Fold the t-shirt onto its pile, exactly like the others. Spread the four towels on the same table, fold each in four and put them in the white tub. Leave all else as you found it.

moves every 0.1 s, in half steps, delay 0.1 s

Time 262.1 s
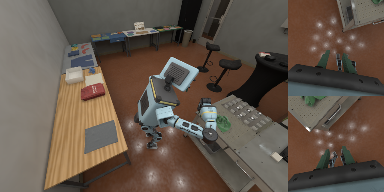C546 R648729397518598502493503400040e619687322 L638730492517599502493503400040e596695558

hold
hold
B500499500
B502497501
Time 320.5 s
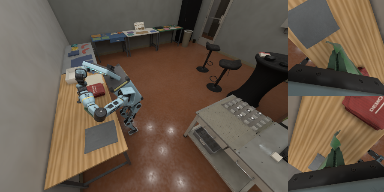C546 R316716470482598490533515593005e310678549 L346718415482598490408487537005e407683367

hold
hold
hold
hold
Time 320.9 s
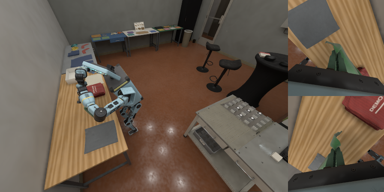C546 R316716470482598490533515593005e310678549 L346718415482598490408487537005e407683367

hold
hold
hold
hold
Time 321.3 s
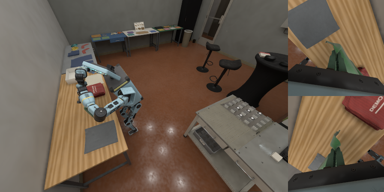C546 R316716470482598490533515593005e310678549 L346718415482598490408487537005e407683367

hold
hold
hold
hold
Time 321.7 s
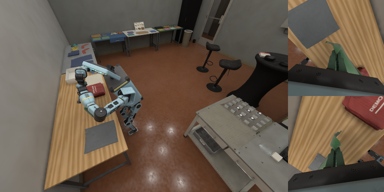C546 R316716470482598490533515593005e310678549 L346718415482598490408487537005e407683367

hold
hold
hold
hold
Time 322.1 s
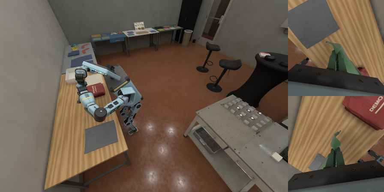C546 R316716470482598490533515593005e310678549 L346718415482598490408487537005e407683367

hold
hold
R500506500e496514498 L500506500e494516499
R500522500500500498500e485556488 L498522500500500498500e480558496
R498540500e476592477 L498540498e468594498
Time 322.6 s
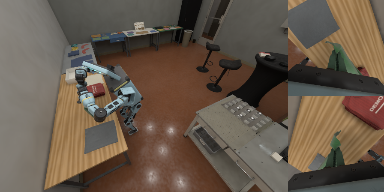C546 R316717470482598490533515593005e310680549 L346719415482598490408487537005e407685366

R496546500e479598475 L498544498e468600500
R500534500e484582478 L500534500e472584503
R504522502e489568477 L502524500e475566503
R502504502500498502500e492544481 L502506500498498502500e485528504
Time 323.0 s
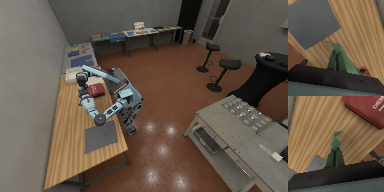C546 R316727470483598490533515593005e306699545 L345728415483598490408488537005e400705366

R500496500e497514490 L502494500e496500504
Re500500496
hold
R500502500
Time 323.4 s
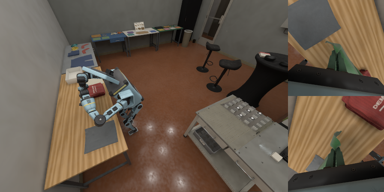C546 R316726470482598490533515593005e305705542 L346727415482598489408487537005e398709367

hold
hold
hold
R486500496500500504500e501488506 L484500496500500502500e504486498
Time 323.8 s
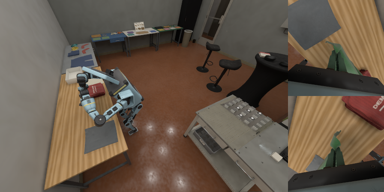C546 R316726470482598490533515593005e305705542 L346727415482598489408487537005e398709367

R471500493499500506500e503476512 L467500490498500504500e506476497
R459498489497500508500e504474517 L455500487497500508500e506466499
R449500488495500509500e504470517 L445500484495500509500e504458504
R441498485495500511500e504468517 L438496481495500511500e501456506
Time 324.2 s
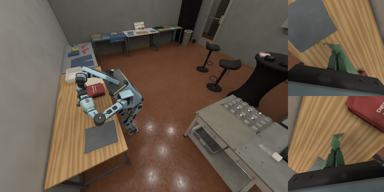C546 R309726468478597489532518593005e305701544 L338728413478597488409484538005e399704367

R438498483495500511500e505478509 L432498480495502511500e497462510
R436498483495500511500e502492504 L430498480495502511500e490478513
R434498482493500511500 L430496480494502513500e482490516
R434500480493502511500 L430498480494502513500
